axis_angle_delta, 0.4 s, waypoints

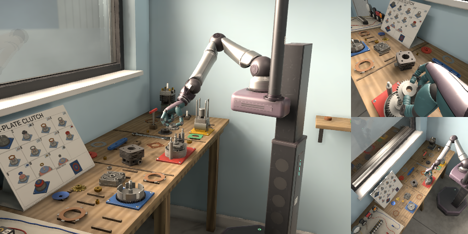R 357 322 141, -32 36 -88, 74 67 0, 17, tips 18 24 107, 17 67 108, 6 45 63, -10 42 56, -22 42 51. Base. Camera -559 1616 618, 55 -79 -26, -82 -57 1

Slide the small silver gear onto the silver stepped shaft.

position: -2.1 0.3 -1.4; rotation: 0.02 0.35 0.94 1.1; gripper: 0.3; thumb: 0.2 2.2 -1.0; index: 0.5 -2.1 -1.2; middle: 0.0 0.0 0.0; ring: -0.1 0.0 0.1; little: 0.0 0.0 0.0
base: 0.0 0.0 0.0
